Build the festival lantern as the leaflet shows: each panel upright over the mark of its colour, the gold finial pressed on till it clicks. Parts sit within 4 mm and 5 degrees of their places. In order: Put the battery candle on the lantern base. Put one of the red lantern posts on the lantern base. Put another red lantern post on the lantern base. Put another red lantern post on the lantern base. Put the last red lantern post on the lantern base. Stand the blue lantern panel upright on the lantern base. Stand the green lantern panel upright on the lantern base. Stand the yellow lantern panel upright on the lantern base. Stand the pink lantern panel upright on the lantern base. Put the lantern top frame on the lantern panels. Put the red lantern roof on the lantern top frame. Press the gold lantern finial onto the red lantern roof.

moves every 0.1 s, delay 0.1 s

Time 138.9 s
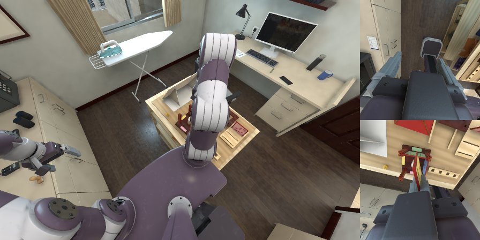C560 R527657377504600505587499451007e521548328 L374641276500600499579500561094e418539245 E462560

R458509516501517500500
R467522513501515501500
R482526507501512501500
R493522502501508500500
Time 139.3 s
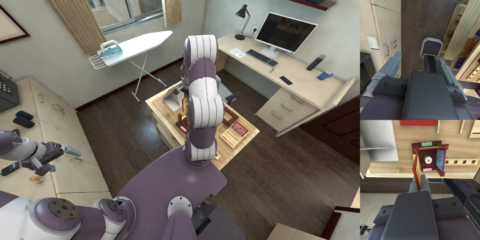C560 R511663383505600505573500432007e513554335 L374641276500600499579500561094e418539245 E462560

R499514499
R500507499
R500503499
R500502499
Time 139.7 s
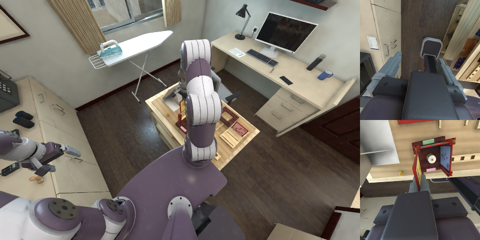C560 R510668384505600505570500429007e512557337 L374641276500600499579500561094e418539245 E462560

R500501499
hold
R501500499
hold
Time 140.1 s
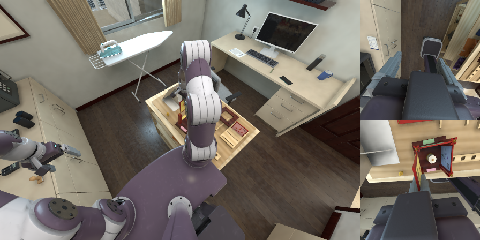C560 R510669384505600505570500429007e513557337 L374641276500600499579500561094e418539245 E462560

hold
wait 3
R501499498
hold
hold
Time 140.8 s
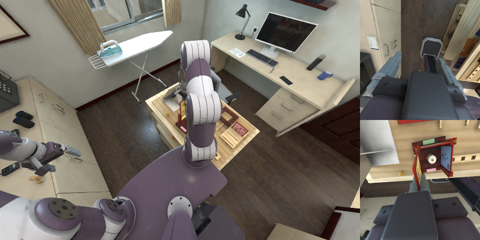C560 R511669383505600505570500429007e513557337 L374641276500600499579500561094e418539245 E462560

hold
R500500499
R500501500
R500503500
R500504499
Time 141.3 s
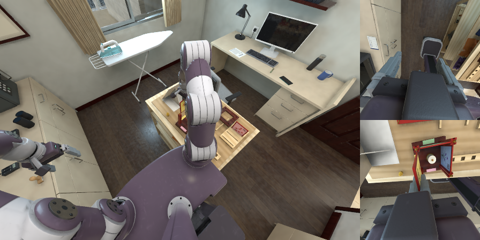C560 R511670384505600505570500429007e512558338 L374641276500600499579500561094e418539245 E462560

R500503498
R500503498
R500503498
R500502499
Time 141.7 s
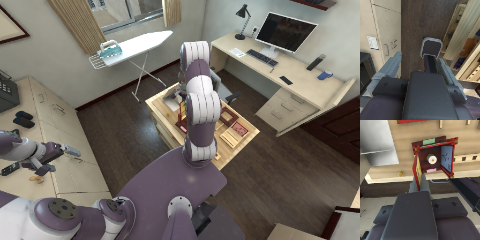C560 R510672383505600505570500429007e512559339 L374641276500600499579500561094e418539245 E462560

R501503499
R501504499
R501503499
hold
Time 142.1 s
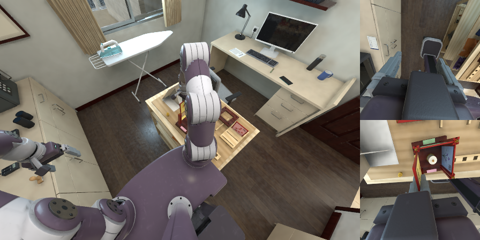C560 R510674384505600505570500429007e512560340 L374641276500600499579500561094e418539245 E462560

hold
hold
R501505500500501501500
R502513501499501502500
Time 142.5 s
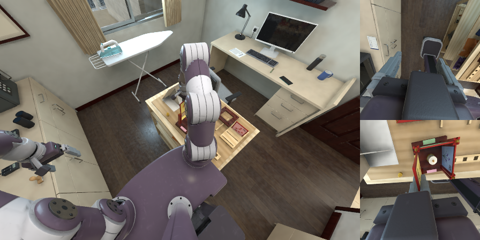C560 R511675384505600505570500428007e513561341 L374641276500600499579500561094e418539245 E462560

R503523501498500503500
R503531501498500503500
R502539501499500503500
R501542500499500502500
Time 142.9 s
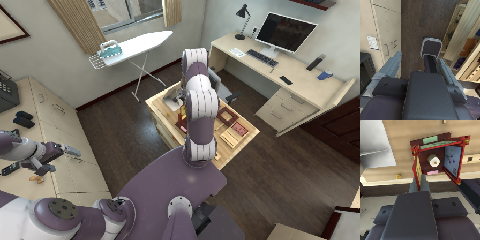C560 R511688385501600501569500428007e514571347 L374641276500600499579500561094e418539245 E462560

R501540499
R500535499
R500526499
R500517499
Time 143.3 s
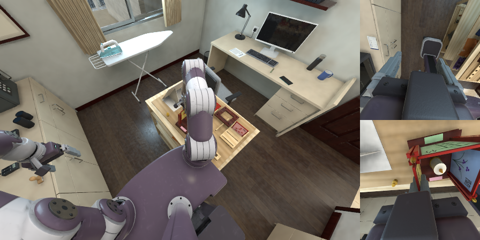C560 R512704385500600500569500428007e514584353 L374641276500600499579500561094e418539245 E462560

R501509498
R500503499501500500523
hold
R500499499
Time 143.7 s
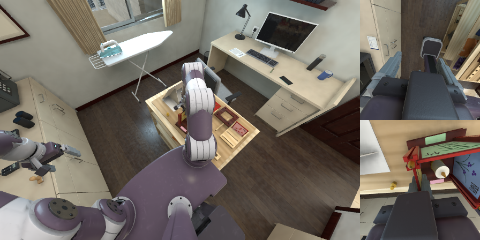C560 R511706385500600501569501428030e514586354 L374641276500600499579500561094e418539245 E462560

hold
R500497499
R500486499
R501472499500499500500
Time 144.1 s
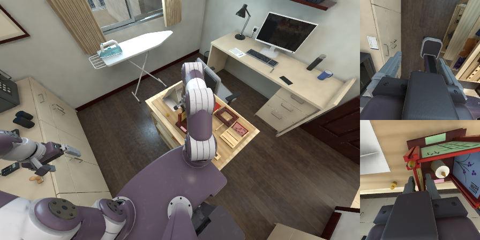C560 R511704385500600501569501428030e514584353 L374641276500600499579500561094e418539245 E462560

R502459498500497500500
R504450498499494500500
R513450495499489500500
R525455492499484500500
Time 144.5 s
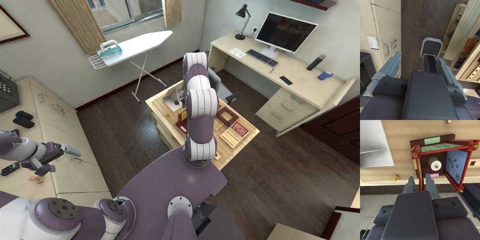C560 R514685384500600502576501435030e516568346 L374641276500600499579500561094e418539245 E462560

R537465488499481500500
R546474486499480499500
R550482485499481499500
R552488484499481499500
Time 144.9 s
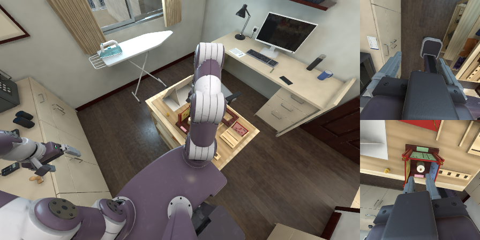C560 R532673379500600501591501459030e527559338 L374641276500600499579500561094e417539245 E462560

R553492484499481499500
R553494484499481499500
R553494484499481498500
R554494484499480498500
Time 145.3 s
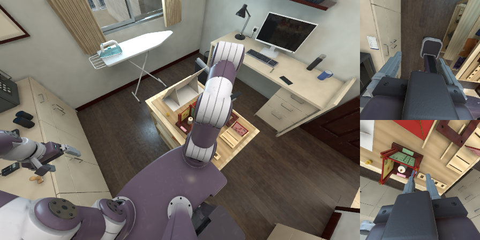C560 R554670372501600500599500486030e539557334 L374641276500600499579500561094e417539245 E462560

R554495483500480499500
R554495483500481499500
R554494484500481498500
R553494484500481498500
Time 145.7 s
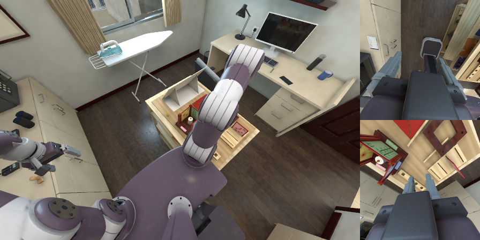C560 R577668366501600501599499515030e550558329 L374641276500600499579500561094e417539245 E462560

R553495484500481498500
R554495484500481498500
R554496484500481499500
R553498484500481499500
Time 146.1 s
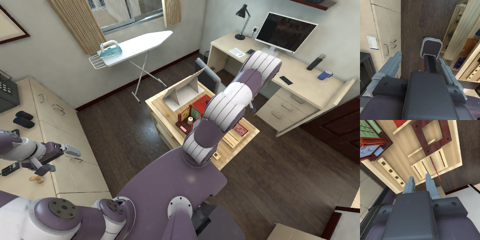C560 R600666359502600501591498542030e562561324 L374641276500600499579500561094e417539245 E462560

R550502485500482498500
R545506487500484498500
R531510490500488499500
R517512494500492499500
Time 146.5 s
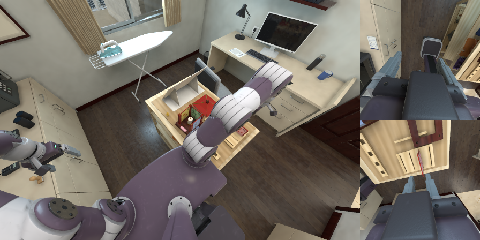C560 R618669354502600502579497561030e572568322 L374641276500600499579500561094e417539245 E462560

R506508497500496498500
hold
hold
hold
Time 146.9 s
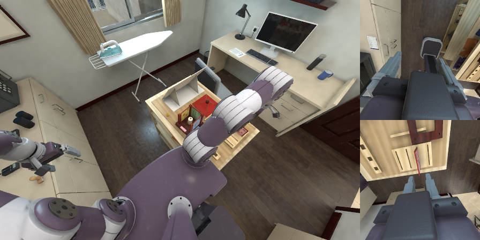C560 R620671354503600502577496564030e573570322 L374641276500600499579500561094e417539245 E462560

R500499499
hold
R500501499 L500501499
R499506499e502506500 L499507499e500507500
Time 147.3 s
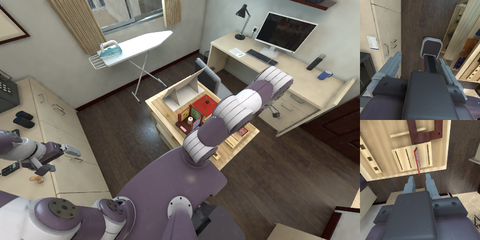C560 R620671354504600502577496564030e573570322 L374641276500600499579500561094e417539245 E462560

R499513499e501513500 L499515499e500515500
R499520499e501520500 L499521499e499520500
R499524499e502523501 L499524499e498521501
R499522499e502522500 L499522499e499520501
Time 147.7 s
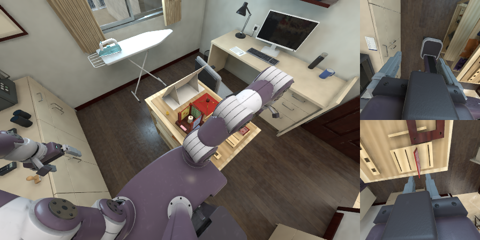C560 R620673354504600502577496564030e574571322 L374642276500600499579500561094e416539246 E462560

R499519499e501520500 L499520499e500519500
R500517499e500518499 L499519499e500519500
R499517499e500519500 L499518499e500519500
R499517499e500519499 L500518499e501518499
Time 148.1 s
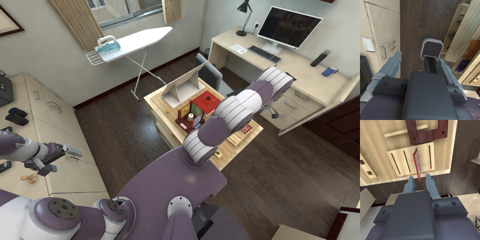C560 R620673354504600502577496564030e574571322 L374643276500600499579500561094e416539246 E462560

R499517499e501519500 L500519499e501519500
R500517499e501519500 L499518499e501519500
R500516499e500518499 L499516499e501518499
R499511499e499515498 L499512499e503516498
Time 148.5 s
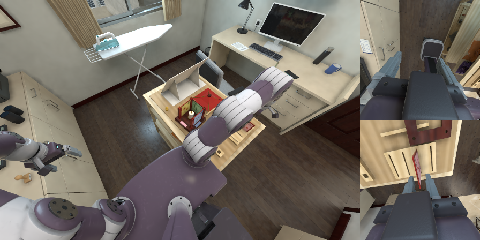C560 R620672354504600502577496564030e574571322 L374642276500600499579500561094e416539246 E462560

hold
hold
hold
hold
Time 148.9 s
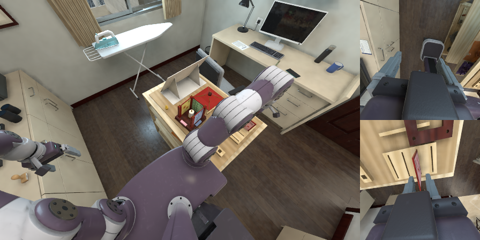C560 R620671354504600502577496564030e573570322 L374641276500600500579500561094e417539245 E462560

hold
R500512499499500502500
R501525498498501503500
R501532498
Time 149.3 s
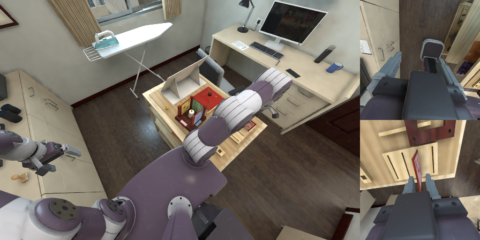C560 R621676353501600500577499564030e576575324 L374641276500600499579500561094e417539246 E462560

R500533499
R499526499500500500500
R499516499
R499507499
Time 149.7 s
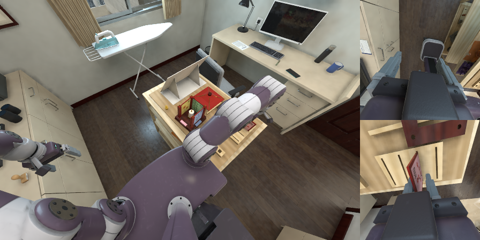C560 R620688353500600499577501563030e578583325 L374641276500600499579500561094e417539245 E462560

R499502499
hold
R500499499500500500470
hold
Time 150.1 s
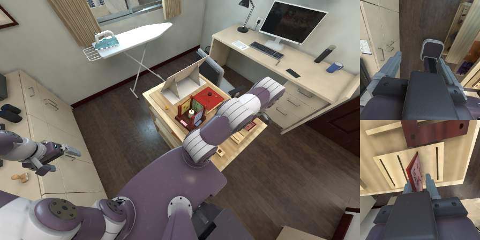C560 R620689353500600500577500563030e579583325 L374641276500600499579500561094e417539245 E462560

hold
hold
R499497500
R499487500
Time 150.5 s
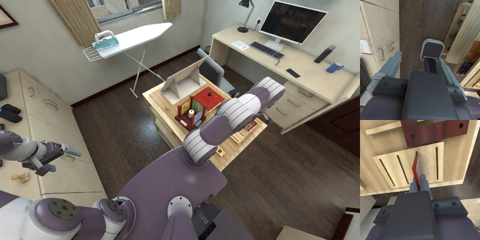C560 R620688353500600499577500563007e579583325 L374641276500600499579500561094e417539245 E462560

R499475499
R498461499
R495452499501499501500
R486450500
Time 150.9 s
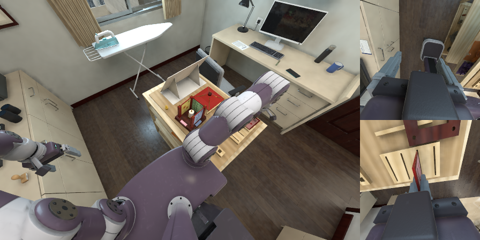C560 R620674353501600500577499564007e575572323 L374641276500600499579500561094e417539245 E462560

R476452501500499501500
R465457502500499501500
R456465503500499502500
R450472503500499502500
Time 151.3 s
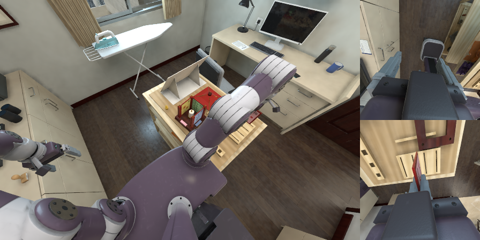C560 R606656355500600501576499565007e562556319 L374641276500600499579500561094e417539246 E462560

R448478503
R446483502501499502500
R446485502
R445485503500499502500
